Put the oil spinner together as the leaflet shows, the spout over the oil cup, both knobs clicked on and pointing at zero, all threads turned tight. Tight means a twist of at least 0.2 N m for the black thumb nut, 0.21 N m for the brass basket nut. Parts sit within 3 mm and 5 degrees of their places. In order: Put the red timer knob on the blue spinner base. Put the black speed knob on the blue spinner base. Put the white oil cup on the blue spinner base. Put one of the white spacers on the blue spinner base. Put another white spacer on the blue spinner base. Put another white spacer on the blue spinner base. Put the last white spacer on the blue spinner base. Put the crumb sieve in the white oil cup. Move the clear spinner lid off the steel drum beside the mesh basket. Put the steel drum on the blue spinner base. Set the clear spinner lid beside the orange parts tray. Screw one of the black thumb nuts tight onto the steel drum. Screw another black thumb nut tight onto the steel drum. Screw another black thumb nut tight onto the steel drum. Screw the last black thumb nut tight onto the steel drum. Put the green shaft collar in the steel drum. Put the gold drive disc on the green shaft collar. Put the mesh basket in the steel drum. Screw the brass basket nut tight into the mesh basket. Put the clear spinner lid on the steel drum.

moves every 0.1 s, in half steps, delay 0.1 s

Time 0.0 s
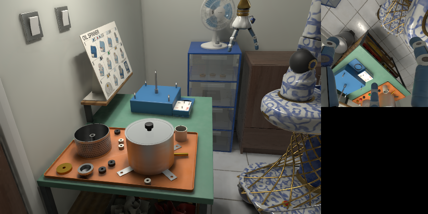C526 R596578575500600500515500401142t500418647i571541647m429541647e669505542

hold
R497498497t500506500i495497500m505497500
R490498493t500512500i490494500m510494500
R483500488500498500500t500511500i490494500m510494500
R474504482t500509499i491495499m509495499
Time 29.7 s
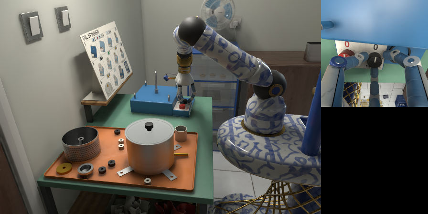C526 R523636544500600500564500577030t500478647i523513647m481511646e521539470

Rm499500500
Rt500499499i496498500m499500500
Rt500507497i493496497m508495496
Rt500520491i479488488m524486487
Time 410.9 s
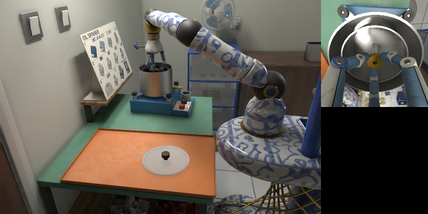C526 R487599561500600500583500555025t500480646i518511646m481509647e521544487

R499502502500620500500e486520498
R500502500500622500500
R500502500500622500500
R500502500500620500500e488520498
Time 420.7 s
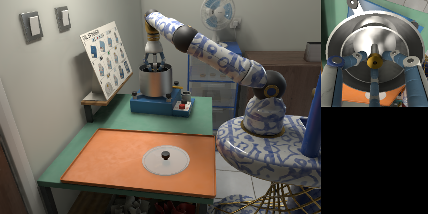C526 R487599561500600500596500473037t500474647i523514647m477513647e519548487

R500498500500384500500
R502498501499384502500e510484501
R502500501499384502500
R498500499500384500500
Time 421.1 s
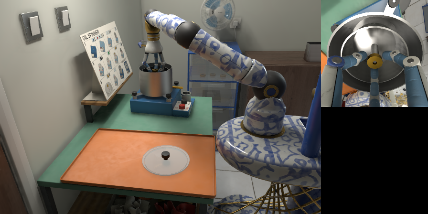C526 R487599561500600500583500555037t500474647i523514647m477513647e521544487

R500498500500384500500
R500498500500384500500e511486504
R502500501500384500500
R500500500500384500500
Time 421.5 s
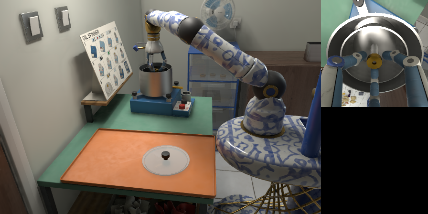C526 R487599561500600500513500599037t500474647i523514647m477513647e524541488

R500498500500384500500e513486506
R500498500500384500500
R498500499500384500500
R500498500500384500500
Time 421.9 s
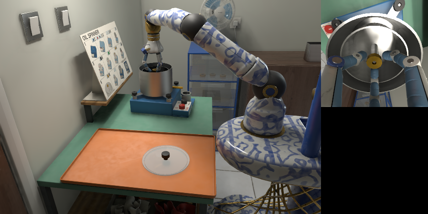C526 R487599561500600500434500575037t500474647i523514647m477513647e527538490

R500498500500384500500e512488508
R500500500500384500500
R500500500500384500500
R502498501500384500500
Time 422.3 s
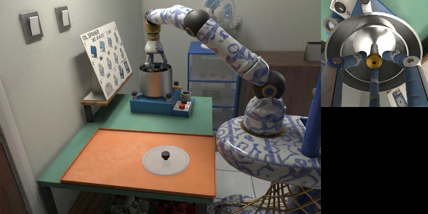C526 R487599561500600500400500500037t500474647i523514647m477513647e530535492

R500498500500384500500e512492508
R498498499500384500500
R498500499500384500500t500503500i498498500m503498500
R502500501500384500500t500505500i496497500m505497500
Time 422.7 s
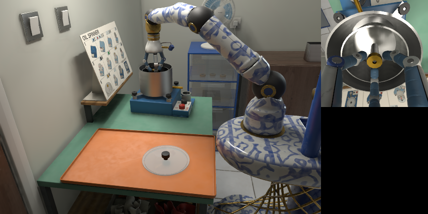C526 R487599561500600500435500424036t500474647i523513647m477513647e533533494

R502500501500384500500t500505500i496497500
R501500498500384500500t500505500i495497500m505497500e512492508
R500498500502400501500t500501500i499500500m505497500
R500498500500480500500t500503499i496498498m504498498
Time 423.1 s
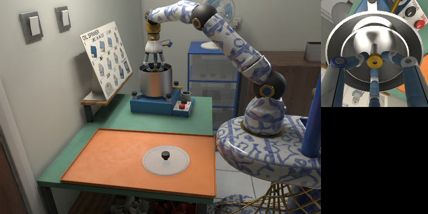C526 R487599561500600500513500401028t500478647i519511647m481510647e536531496

R500500500500564500500t500508496i491495495m509496495
R500500500500608500500t500512495i486491493m514493493
R501498498500618500500t500512495i485492493m513492493e482510484
R501498498500618500500t500511495
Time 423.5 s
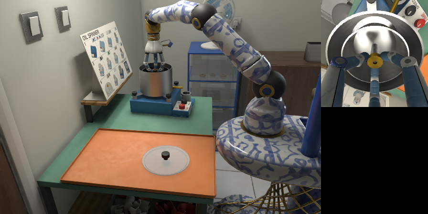C526 R487599561500600500469500405025t500479646i519510646m483510647e534532495

R501498498500616500500
R498498499500616500500i486494494
R498500499500618500500m513492493
R498500499500618500500e481514488
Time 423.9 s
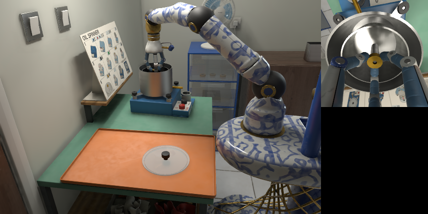C526 R487600561500600500408500461025t500479646i519510646m483510646e531534493

R499500497500616500500
R498500499500616500500
R498500499499616502500
R498500499500616500500e484516491
